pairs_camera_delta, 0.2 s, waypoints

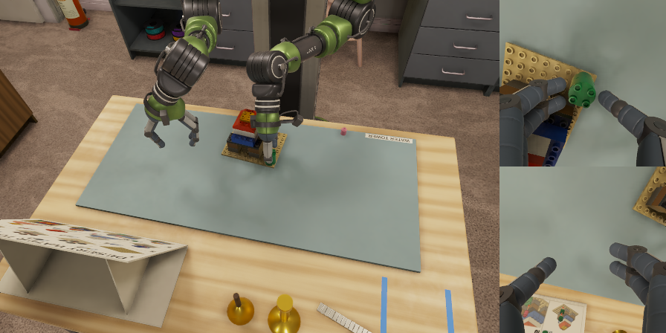R -185 -66 912, 6 60 80, 99 -16 4, 60, tips 0 -39 146, 12 38 147, -12 38 147. L 54 -41 973, 9 58 81, -8 81 -58, 36, tips 0 26 144, 12 -27 146, -12 -26 146. Base. Camera 816, -6 -60 -80

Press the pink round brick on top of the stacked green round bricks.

R: position x=+0 y=+0 z=+0 grip=+1 thumb thumb_x=+0 thumb_y=+0 thumb_z=+0 index index_x=+0 index_y=+0 index_z=+1 middle middle_x=+0 middle_y=+0 middle_z=+0 | L: position x=+7 y=-17 z=-18 grip=+4 thumb thumb_x=+0 thumb_y=+1 thumb_z=+2 index index_x=+0 index_y=+0 index_z=+1 middle middle_x=+0 middle_y=+0 middle_z=+1 | base forward=+0 left=+0 turn_left=+0.0
